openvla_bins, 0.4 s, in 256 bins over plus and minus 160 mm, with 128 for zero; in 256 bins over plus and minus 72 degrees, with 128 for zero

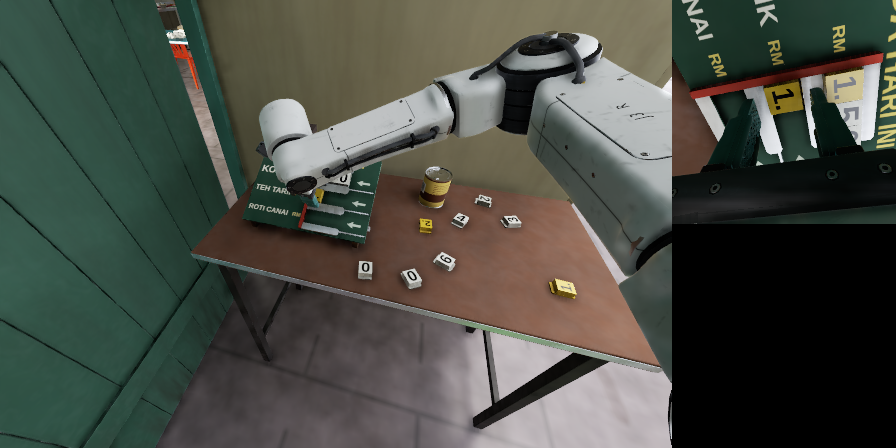R -48 -76 625, 13 31 94, 26 -93 27, 48. Base. Head -49 43. Camera 477, 0 -73 -68

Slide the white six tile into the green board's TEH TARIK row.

173 145 110 123 141 167 141 128 128 128 128 128
